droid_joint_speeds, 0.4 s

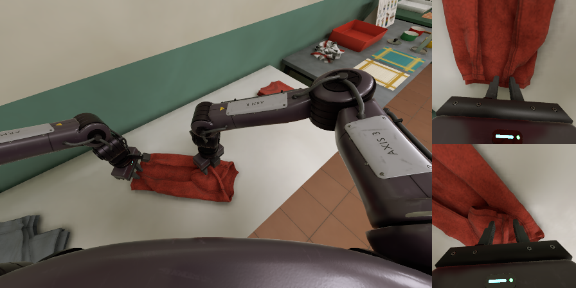R joints 91 4 -113 87 -67 2 129, 436 27 35, 0 0 -100, 69 -72 0, 39. L joints 94 67 -120 110 -61 -10 34, 416 317 27, 6 -1 -100, -99 12 -6, 22. Torso joints 736. Base. Head 0 54. Camera 129 3 636, 58 0 -82, 0 -100 0

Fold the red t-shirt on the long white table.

[0.13, 0.05, 0.09, 0.12, -0.10, 0.08, 0.02, 0.64, 0.18, 0.01, 0.04, 0.02, -0.21, 0.16, 0.04, 0.73, -0.002, 0.000, 0.000, 0.000, 0.00, 0.00]
